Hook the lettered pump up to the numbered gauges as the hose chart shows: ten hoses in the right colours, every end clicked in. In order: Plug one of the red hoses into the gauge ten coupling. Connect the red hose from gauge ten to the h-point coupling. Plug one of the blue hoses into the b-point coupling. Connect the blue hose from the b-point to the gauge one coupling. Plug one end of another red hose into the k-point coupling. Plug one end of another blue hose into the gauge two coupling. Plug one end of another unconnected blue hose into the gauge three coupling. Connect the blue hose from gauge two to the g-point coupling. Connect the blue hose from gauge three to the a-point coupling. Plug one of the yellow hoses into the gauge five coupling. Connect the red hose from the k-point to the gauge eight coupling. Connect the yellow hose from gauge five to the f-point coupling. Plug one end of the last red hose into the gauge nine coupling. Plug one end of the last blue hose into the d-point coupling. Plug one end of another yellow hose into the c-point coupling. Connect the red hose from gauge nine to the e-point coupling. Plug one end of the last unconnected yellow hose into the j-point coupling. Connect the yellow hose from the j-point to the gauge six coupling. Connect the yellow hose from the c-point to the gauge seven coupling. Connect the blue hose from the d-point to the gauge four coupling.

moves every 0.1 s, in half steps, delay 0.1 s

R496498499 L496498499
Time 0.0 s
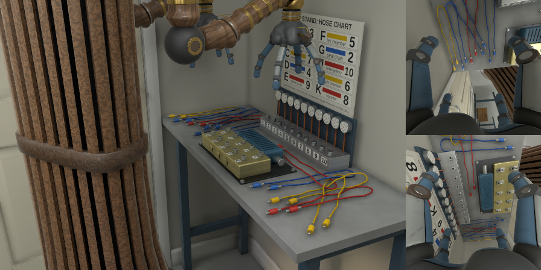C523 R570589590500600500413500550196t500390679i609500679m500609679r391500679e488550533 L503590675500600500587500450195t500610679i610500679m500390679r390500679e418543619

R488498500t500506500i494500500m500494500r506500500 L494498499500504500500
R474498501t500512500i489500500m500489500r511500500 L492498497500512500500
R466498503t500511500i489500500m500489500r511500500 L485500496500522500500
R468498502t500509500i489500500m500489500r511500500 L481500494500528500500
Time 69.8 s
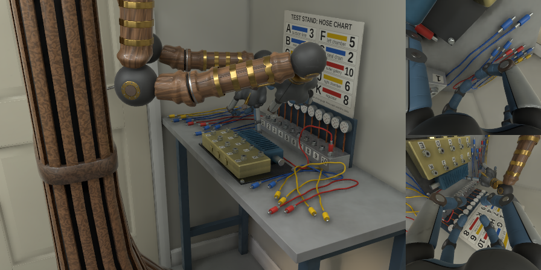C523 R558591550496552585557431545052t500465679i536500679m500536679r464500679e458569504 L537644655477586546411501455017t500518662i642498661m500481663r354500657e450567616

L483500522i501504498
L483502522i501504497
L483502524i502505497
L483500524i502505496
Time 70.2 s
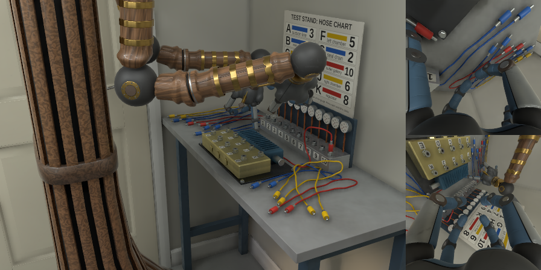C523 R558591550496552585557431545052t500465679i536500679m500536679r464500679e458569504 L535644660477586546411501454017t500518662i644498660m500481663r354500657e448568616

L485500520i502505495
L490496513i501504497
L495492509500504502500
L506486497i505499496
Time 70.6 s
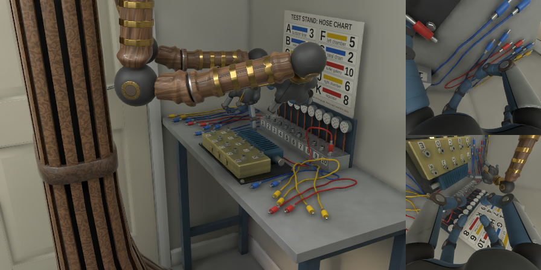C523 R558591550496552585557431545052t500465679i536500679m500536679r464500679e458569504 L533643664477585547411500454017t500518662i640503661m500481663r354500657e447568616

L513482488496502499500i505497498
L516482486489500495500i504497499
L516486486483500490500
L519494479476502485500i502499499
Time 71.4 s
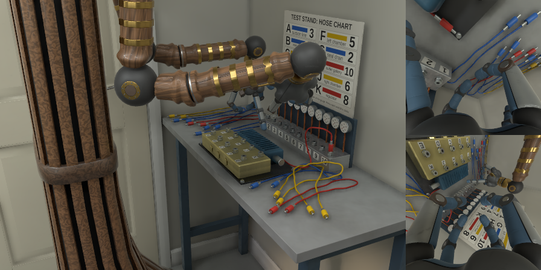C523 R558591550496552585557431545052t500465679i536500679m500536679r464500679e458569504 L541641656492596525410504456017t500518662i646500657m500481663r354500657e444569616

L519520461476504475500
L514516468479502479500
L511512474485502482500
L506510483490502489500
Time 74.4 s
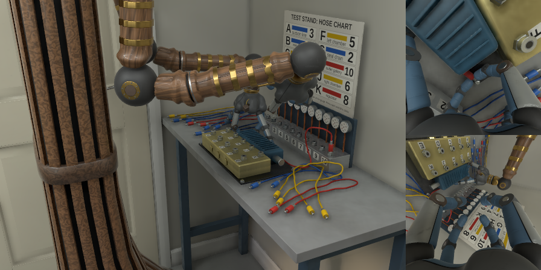C523 R558591550496552585557431545052t500465679i536500679m500536679r464500679e458569504 L542659634493600496414492450009t500515662i646500658m500486663r355500658e446568617

Lt500490493i492500506r508500506
Li492500506m500516487r508500506
Lt500490492i492500506m500517487r508500505
Li492500506r508500505
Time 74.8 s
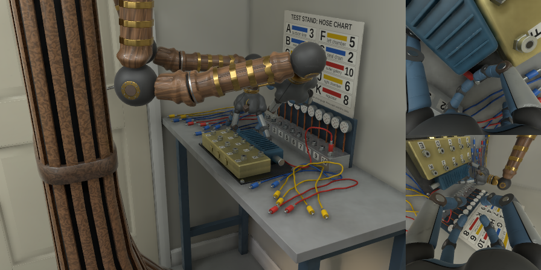C523 R558591550496552585557431545052t500465679i536500679m500536679r464500679e458569504 L542660634493600496414492450006t500513661i637500665m500487661r364500665e446568617

Lt500489492i492500505m500518486r508500505
R496498503 L498498500t500488491i492500505r507500504
R488486518497500506500 L500492500i493500504m501519484r507500504
R476472533494500515500 L500484500t500486488i492500505m501522481r507500504
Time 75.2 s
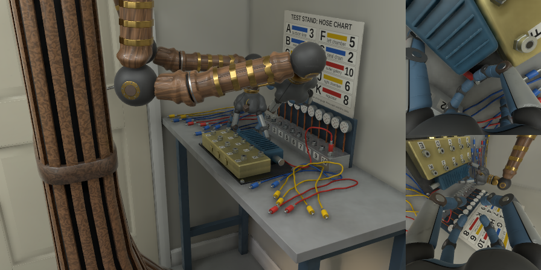C523 R558591550496552585557431545052t500465679i536500679m500536679r464500679e458569504 L542659634493600496414492450006t500513662i630500670m499487662r373500671e446568617

R471474542492500517500 L502474500502500498500t500485488i493500504m501524480r506500503
R473482542494500513500 L502464500501500496500i494500503m500521482r506500503
R482492529497500508500 L506448497501500494500t500490492m500516487r506500503
R492502515 L509436491501502492500t500493495i495500503m500511493r506500503
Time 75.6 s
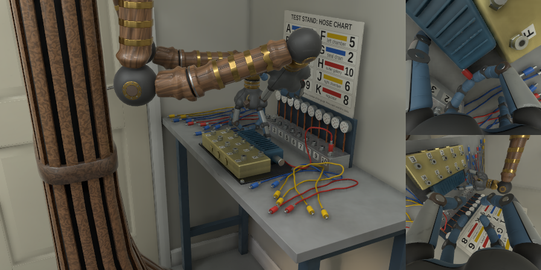C523 R553586559491556582564440548052t500465679i536500679m500536679r464500679e458569504 L543654634495600497414494449000t500510660i622500675m500491659r381500675e445569616

R497504504 L511434474495506491500i495500502m500510493
R498502502 L509438458484510488500t500491493i497500501m500512490r502500501
R498502502 L506450451476512487500t500489491i500501500m500515487
R498502502 L503462449470514490500t500487489i499500500m500518484r499500500
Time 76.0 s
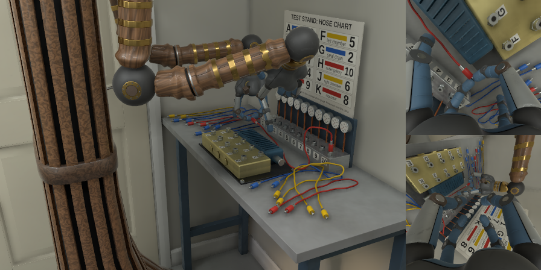C523 R552587561489556582565441548052t500465679i536500679m500536679r464500679e457569504 L545640628503600492412498453001t500511661i616500677m500491660r386500678e441569614

R496502503 L503466449468516490500t500486488m500520483
R497502504 L503468447468516490500t500484486i499500500m500522480
R497502504 L505468445470516490500i500501500
R498502502 L505468445470516490500
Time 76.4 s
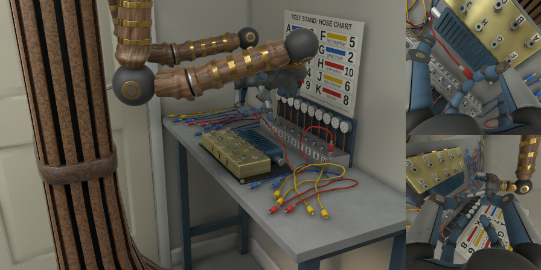C523 R552587562490556582565441548052t500465679i536500679m500536679r464500679e457569504 L546632616508595470407496464000t500511661i615500677m501492659r385500677e439570614

R498502502 L503468445468516490500t500484486
R496502503 L503468445468514490500
R496502503 L503468445468514488500
R497502504 L503468447468516488500
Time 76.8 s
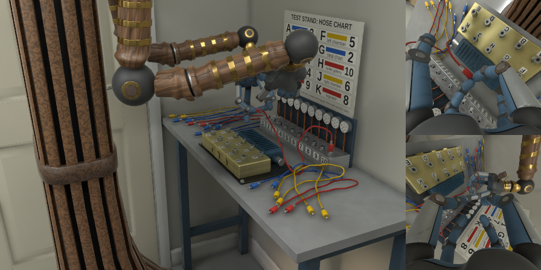C523 R552588562490556582565441548052t500465679i536500679m500536679r464500679e457569504 L547625603510585449403497476000t500510661i616501677m501492659r385500677e439569615

R497506506 L503468449473514492500
R495510511 L506466451477510493500
R495522523 L505468459485506496500
R493534535 L502472469
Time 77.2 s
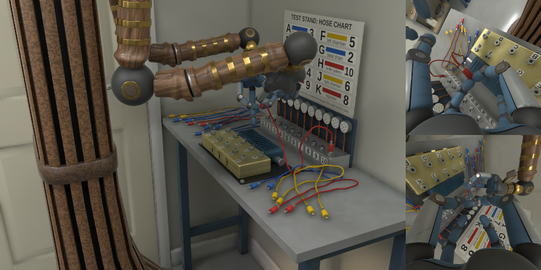C523 R552590564489556582565441548052t500465679i536500679m500536679r464500679e456569505 L548617591509573432401500486000t500510661i616501677m501492659r385500677e440569615

R491536538 L500482484t500486489i498499500m499519485r501500500
R492532531 Lt500490492i495499502m499514490r504500502
R493520521 L498498498t500493495m499509494
R495510511 Li499500501r501500500
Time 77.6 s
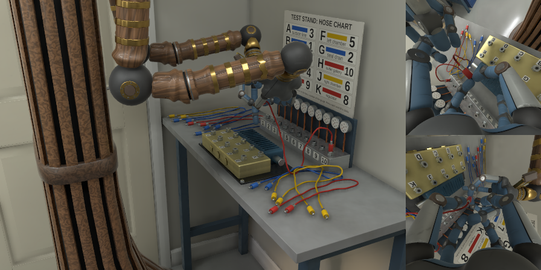C523 R551598572489556582565441548052t500465679i536500679m500536679r464500679e455569505 L549613587509571430401500487000t500511661i613500678m500491659r386500678e441569615

Li502500499r499500499
hold
Li503500499m500510493r497500499
hold
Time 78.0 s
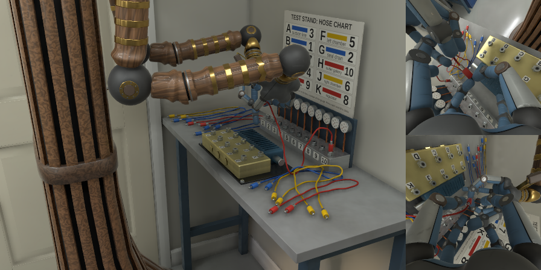C523 R551599573489556582565441548052t500465679i536500679m500536679r464500679e454569505 L549613587509571430401500487000t500511662i613500678m500491660r387500678e441569615

R498500500t500503500i497500500m500498500r502500500
R495512511t500505500i494500500m500495500r505500500
R495528523t500505500
R494532527t500505500i494500500m500495500r505500500
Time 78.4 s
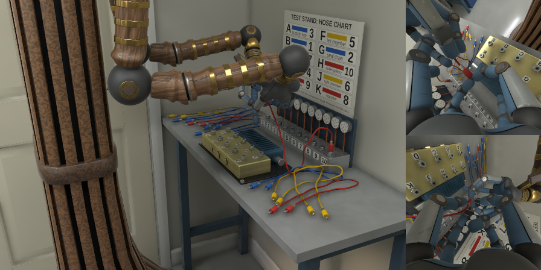C523 R550600574490556582565441548048t500467679i534500679m500535679r466500679e454569505 L549613587509571430401500487000t500511662i615500677m500491660r385500677e441569615

R493528525t500505500i494500500m500495500r505500500
R494522519t500505500i494500500m500495500r505500500
R496514513t500505500i494500499m500495500r505500500
R497506506t500505500i494500499m500495500r505500500
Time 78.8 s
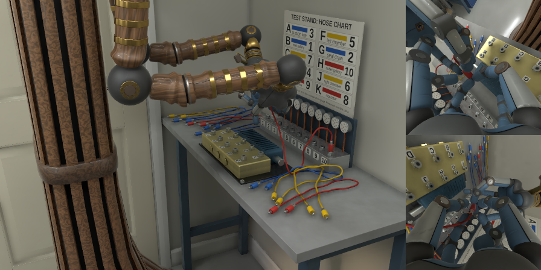C523 R550607580489556582565441548036t500473679i527500680m500529679r472500679e454569505 L549613587509571430401500487000t500511662i615500677m500491660r385500677e441569615

Rt500505500i494500500m500495500r505500500
Rt500505500i495500500m500494500r505500500
Rt500506500i495500500m500494500r505500500
Rt500506500i494500500m500494500r505500500
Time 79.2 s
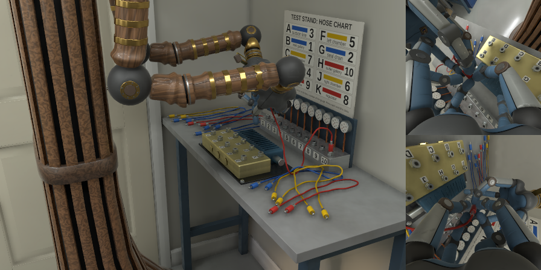C523 R550608581490556582565441548024t500479679i520500679m500523679r477500679e454569505 L549613587509571430401500487000t500511662i615500677m500491660r385500677e441569615

Rt500506500i495500500m500494500r506500500
Rt500506500i494500500m500494500r506500500
Rt500500499i494500499m500494499r506500499
Rt500506497i492499496m500492496r507500496
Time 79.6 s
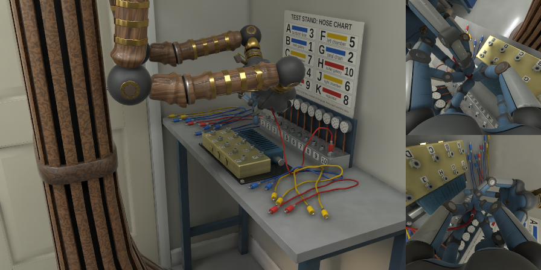C523 R550608581490556582565441548012t500485680i515501680m500517680r483500680e454569505 L549613587509571430401500487001t500511662i615500677m500491660r385500677e441569615

Rt500517489i476499484m500476484r523500485
Rt500528481i463500471m500463471r537500472
Rt500531477i459500465m500459466r541500466
Rt500530478i460500466m500460467r540500467
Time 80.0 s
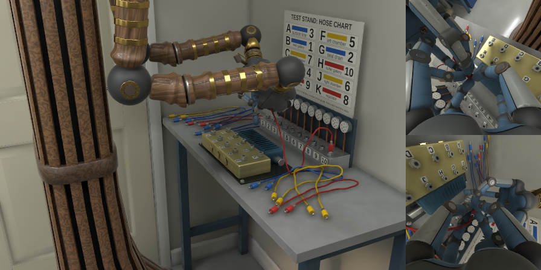C523 R550608581490556582565441548008t500487679i513500679m500514679r485500679e454569505 L549613586509571430401500487001t500511662i615500677m500491660r385500677e441569615

Ri460500467r540500468
Rt500529479
hold
Lm500512490
Lt500490492m500515488
Lt500488490m500517485
Lt500487489m500519483
Lt500489491m500517486
L496500503t500496497m500507496
Lt500501500m500500501
L496500503t500502500m500499500
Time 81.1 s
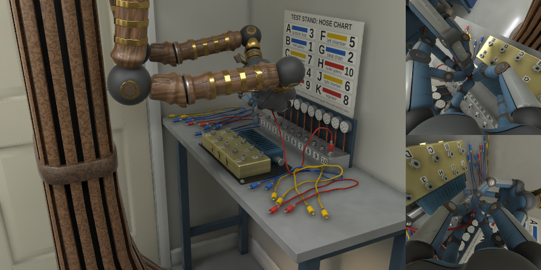C523 R550608581489556582565441548008t500487678i513500678m500514679r485500678e454569505 L549613587509571430401500487000t500511662i615500677m501491660r385500677e441569615

L497502504t500502499m500498499
L496512517t500502499m499498499
R498498500 L494518531t500505500i504500498m499495500r496500498
L490502548i517500491m499494501r484500491
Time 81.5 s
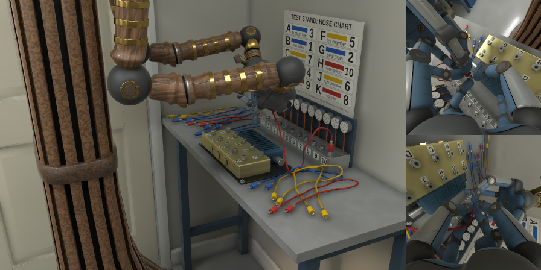C523 R550608581490556582565441548008t500487678i513500678m500514679r485500678e454569505 L549615588509571430401499487005t500513662i615500677m501489660r385500677e441569615

L490478560t500504501i517500491m500494502r477500486
L490466560i517500490r480500488
L489466556i513500490r484500489
L491474542i510500492m500499501r490500493
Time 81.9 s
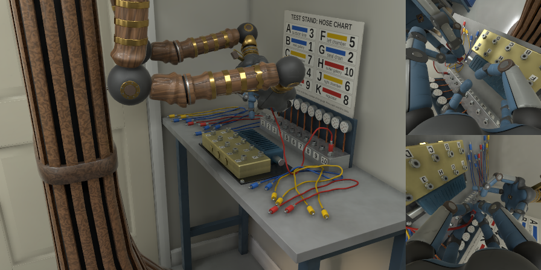C523 R550608581490556582565441548008t500487678i513500678m500514679r485500678e454569505 L547612601509571430401500487016t500518662i632500669m500482662r365500666e442569617

L494482527i505500496r494500495
L496488515
L499492506i505500496r498500498
L498496502i505500496
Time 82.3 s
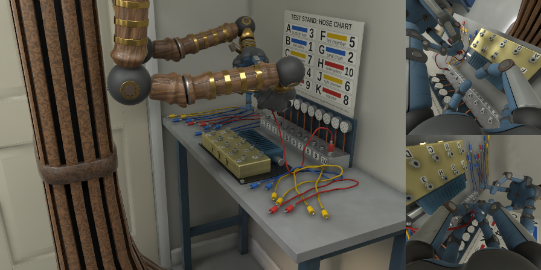C523 R550608581490556582565441548008t500487678i513500678m500514679r485500678e454569505 L546608608509571430401500487017t500519663i640500663m500482663r356500659e443569619

Li505500496
hold
hold
hold
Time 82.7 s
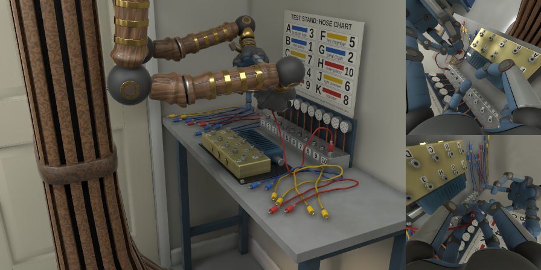C523 R550608581490556582565441548008t500487678i513500678m500514679r485500678e454569505 L546607608509571430401500487017t500519663i645500659m500482663r356500659e443569619

Lr497500497
L497498496
hold
hold
hold
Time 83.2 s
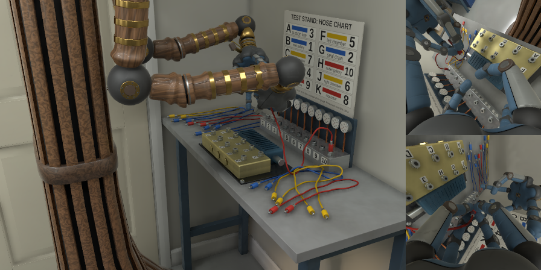C523 R550608581490556582565441548008t500487678i513500678m500514679r485500678e454569505 L546607608509571430401500487017t500519663i646500658m500482663r356500660e443569619

R494500501492498497500 L491500507504494501500
R489502506485496496500e501500506 L480502517506486503500
R483502510479494493500 L471502524511478505500
R481502511473494492500 L466504529513474508500
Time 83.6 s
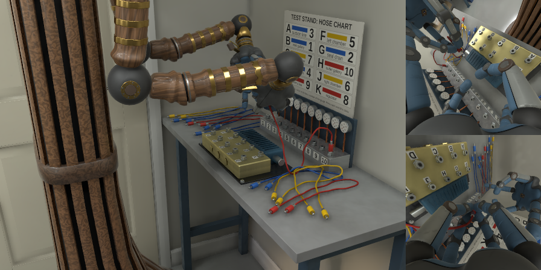C523 R548609582489562578563444554008t500487678i513500678m500514679r485500678e454569505 L544608611513574433402498480017t500519663i646500658m500482663r356500660e441569618

R479502511471494492500 L462504531515472510500
R480504513468492490500 L462504533515472510500
R480504513468492490500 L464504533515472508500
R480504513468492490500 L464506533517470510500
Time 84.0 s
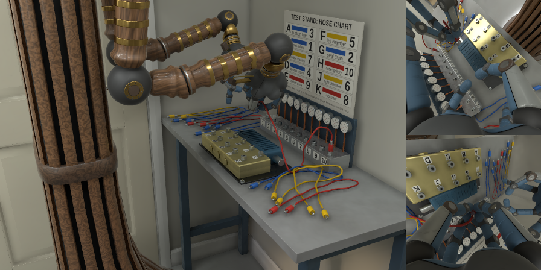C523 R544610584490579561556454569008t500487678i513500678m500514679r485500678e454569504 L536609619520582446409495458017t500519663i646500658m500482663r356500660e430570613

R480504513468492490500 L462506531517470510500
R480504513468494490500 L462504531515472510500
R478504513468494490500r540499468 L464504533515472510500
R480504515468492490500 L464506533517472510500
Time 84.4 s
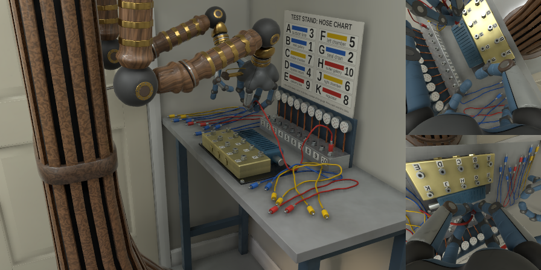C523 R540612586493592539549469581008t500487678i513500678m500514678r485500678e458569504 L528611627525589462421495438017t500519663i646500658m500482663r356500660e421570608

R480506513469492492500 L464506531517470510500e470496474
R478508513469492492500 L464506531515470508500
R478512513470492490500 L464506531515472510500
R480518513470492490500 L464508529517472510500
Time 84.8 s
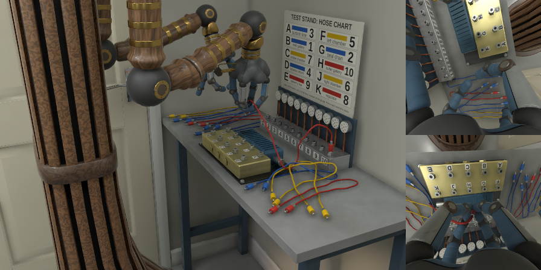C523 R536614589498599516542486590008t500487678i513500678m500514678r485500678e466570505 L521613635525594479438499422017t500519663i646500658m500482663r356500660e414569603

R483530510473494492500 L463510527515470510500
R487542506479496493500 L463514525513468510500
R494554501489498495500 L462518521512468511500
R498558498496498499500 L462522519511470509500
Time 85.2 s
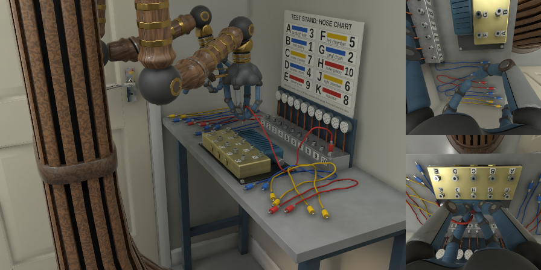C523 R533623590504600497538501592008t500487678i513500678m500514678r485500678e473570507 L513616643521598495458504409017t500519663i646500658m500482663r356500660e408568599

R499548496 L461528513509468509500
R500534498 L463532507505466509500
R498520498 L462538501501468510500
R498508498502500500500 L462544499501468510500
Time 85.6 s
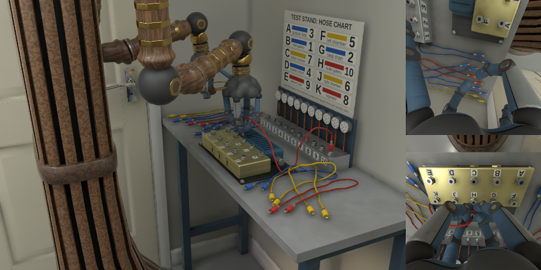C523 R533633590504600496538502593008t500487678i513500678m500514678r485500678e473570507 L504623646514599504482506402017t500519663i646500658m500482663r356500660e404567595

L463550493499466508500
L462552487495466507500
L462554487495468507500
L464554487495468507500e487496490
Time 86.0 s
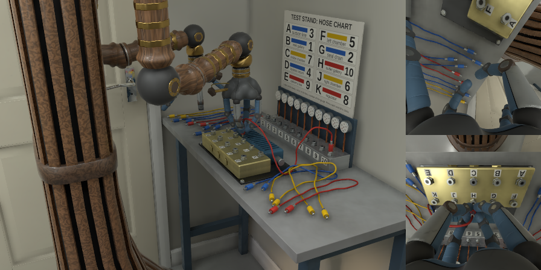C523 R533633590504600497538502593008t500487678i513500678m500514678r485500678e472570507 L496634645506600504508503400017t500519663i646500658m500482663r356500660e401566591

L464552487495470505500e487496492
L468546488497472504500e487498496
L475536491497476504500e492498499
L481528492496484503500
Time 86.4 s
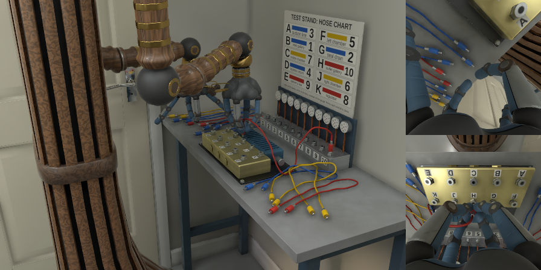C523 R533633590504600497538502593008t500487678i513500678m500514678r485500678e472570507 L488646642501600501530501405017t500519663i646500658m500482663r356500660e398565589

L487518496498492502500
L494510497
hold
hold
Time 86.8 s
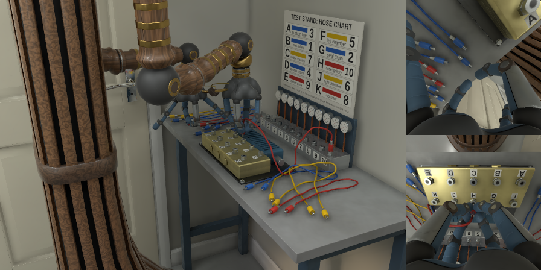C523 R533633590504600497538502593008t500487678i513500678m500514678r485500678e472570507 L486649642500600500536500407017t500519663i646500658m500482663r356500660e398565589

hold
hold
R500508498 L511520505
R500516498498500498500 L519542510500498500500
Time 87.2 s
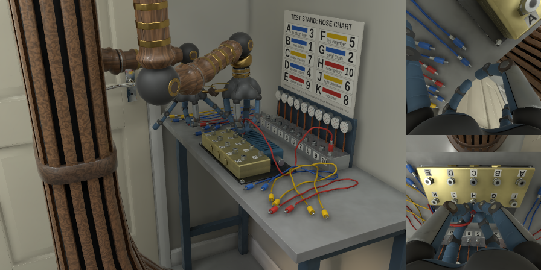C523 R533633590504600497538502593008t500487678i513500678m500514678r485500678e472570507 L487650642500600500536500407017t500519663i646500658m500482663r356500660e398565589

R500516498t499528480i460499467 L517544506
R500512500 L508536503
R498512498 L502530500
R496510499 L500524500
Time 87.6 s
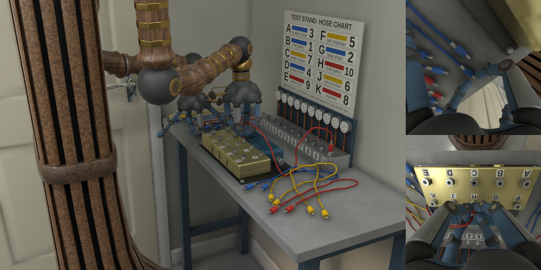C523 R534637590504600495538503593008t500487678i513500678m500514678r485499678e472570507 L490659643499600500536500407017t500519663i646500658m500482663r356500660e402566592

L498512498
hold
hold
R498506498
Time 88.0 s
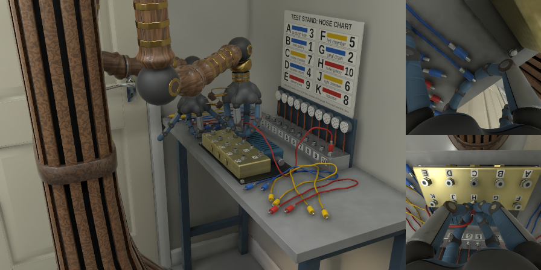C523 R533637590505600496538502593008t500487678i513500678m500514678r485499678e472570507 L490662643500600500536500407017t500518662i646500657m500482662r356500660e403567592

Lt500498501m500502501r498500498
R498510498 Lt500496501m500504501
R498512498 Lt500495500m500505500
Lt500495500m500505500
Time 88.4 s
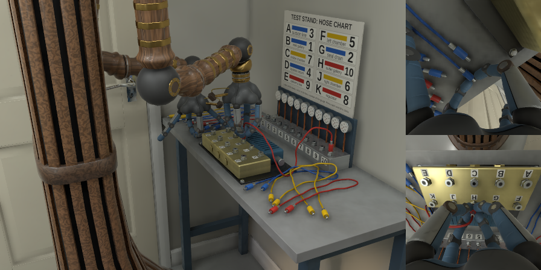C523 R534637590505600496538502593008t500487678i513500678m500514678r485499678e472570507 L490662643500600500536500407011t500516663i646500657m500484663r357500661e403567592

Lt500495500m500502500
Lt500494495i497500503m500510493r498500498
Lt500487489i493500506m500520483r502500501
Lt500485487m500524479r506500504
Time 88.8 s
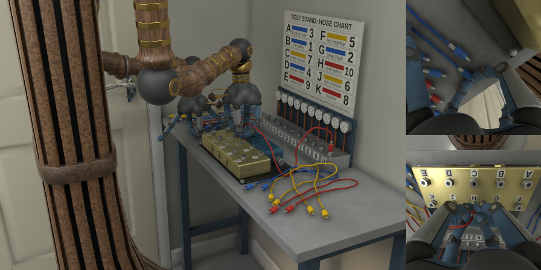C523 R534638590505600496538502593008t500487678i513500678m500514678r485499678e472570507 L490662643500600500536500407002t500510661i646500657m500489661r358500661e403567592

R498510500 Lt500489491i492500507m500518485r508500506
R498512500 Lm500518486r505500504
R498514498 Lr502500501
R498516498 Lt500488491i490500508m500519485
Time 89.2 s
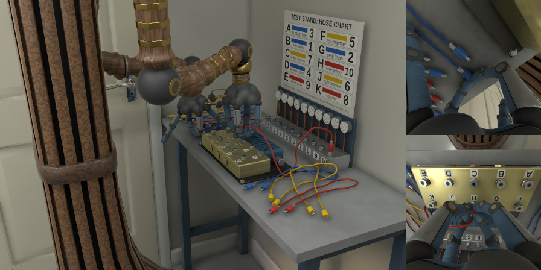C523 R534638590505600495538502593008t500487678i513500678m500514678r485499678e473570507 L490662643500600500536500407000t500510660i644500659m499490660r370500671e403566592

Rt500529479i460500467r540501468 Lt500487489i490500508m501521482r501500500
Lt500485487i490500508m501524479r505500503
Lt500484486i491500507m501525477r507500504
Lr507500504
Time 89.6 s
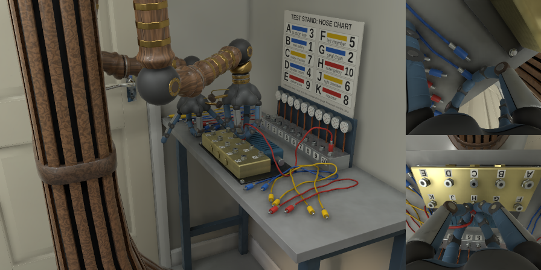C523 R534638590505600496538502593008t500487678i513500678m500514678r485500678e473570507 L490662643501600500536500407000t500509660i642500661m499492660r372500671e402566592

Lm501524478
R498518498 L500498498t500484486r504500502
R498520498 L500492498
R498522498 L500488500i492500506r503500501
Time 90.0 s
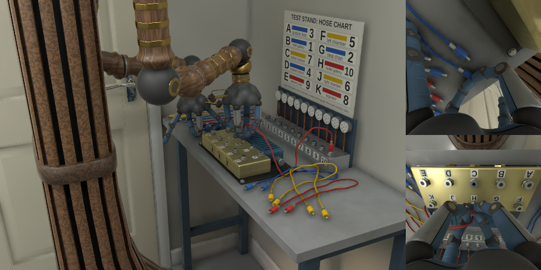C523 R534638590505600496538502593007t500487678i513500678m500514678r485500678e472570507 L490661643501600500537500407000t500509661i640500663m499492660r379500675e402566592

R498522498500500502500 L500488500t500486489i492500506m501520482r504500502
L500492500t500490492i492500506m501516487r506500503
Lt500493495i492500505m501511492r506500503
Li493500504r503500501
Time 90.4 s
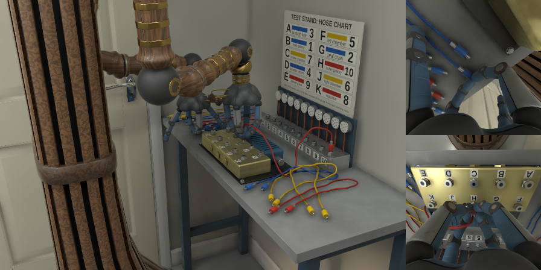C523 R534638590504600496538502593007t500487678i513500678m500514678r485500678e473570507 L490659643500600500536500407000t500509661i632500669m499492661r384500677e402566592

Li496500502
L500500500t500492494i494500504
Li492500504r499500499
L502500502
L502502502t500491493i495500503m501513489
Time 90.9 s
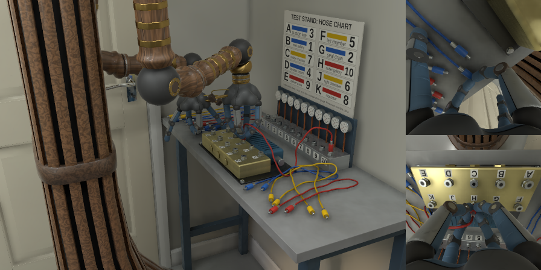C523 R534638590505600496538502593007t500487678i513500678m500514678r485500678e473570507 L490659643500600500536500407000t500509662i628500671m499491661r386500678e402566592

Lt500489492i492500504m501516487
Lt500488490m501519484r499500500
Lt500486488i493500504m501521481
Lt500484486i492500505m501524478
R498516498 L502492498t500482484m501526475
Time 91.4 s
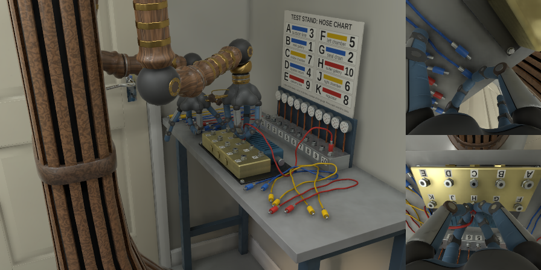C523 R534638590505600496538502593007t500487678i513500678m500514678r485500678e473570507 L490659643501600500536500407000t500509662i627500671m499491662r384500677e402566592

R498506498 L501478496i493500504
R498498498 L503464494t500484485m501525477r501500500
R498488498 L503456492t500487489i497500501m501521483r504500501
R496478499 L501458492t500491492i496500502m501516488r505500502
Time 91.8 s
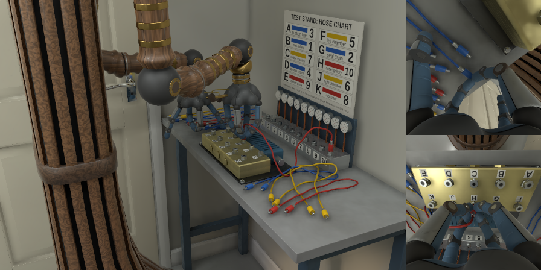C523 R534638590504600495538503593008t500487678i513501678m500514678r485500678e473570507 L491655643500600500536500407000t500508662i620500676m499491662r385500677e402566591

R496468501 L499466492500500500500t500489491m501517486r502500501
R496456501 L497480494t500487489m501520483r499500500
R496444501 Lt500490492m501516488r499500500
R501432506500500498500 L500500498t500491493m501514489r499500499
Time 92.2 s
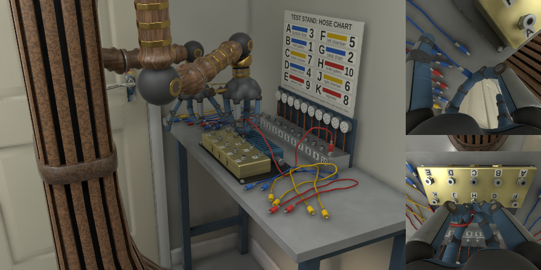C523 R533632590504600496538502593008t500487678i513501678m500514678r485500678e472570507 L491647642500600500537500407000t500509663i617500677m499491663r388500679e401566590

R510422515501500496500 Li500500499r499500499
R524424529505500489500 Li501500499r498500499
R540430543508500483500
R551434552507500479500 Li499499500
